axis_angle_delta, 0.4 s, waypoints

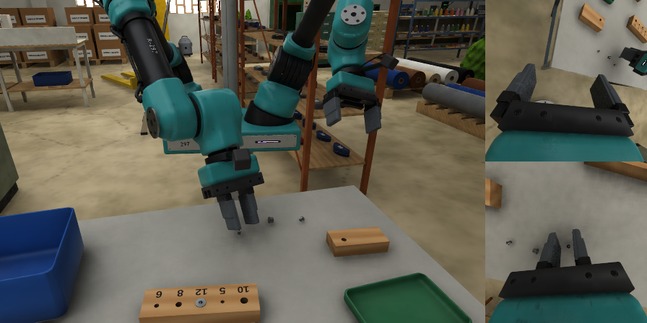R 750 4 37, 48 23 -85, 44 -90 1, 24. L 547 257 136, 69 -5 -73, 22 -94 27, 94. Camera 1216 -15 369, -90 4 -43, 5 100 -1

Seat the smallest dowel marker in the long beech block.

right position: 0.0 0.0 -0.9; rotation: -0.03 -1.00 -0.02 0.5; gripper: 1.7
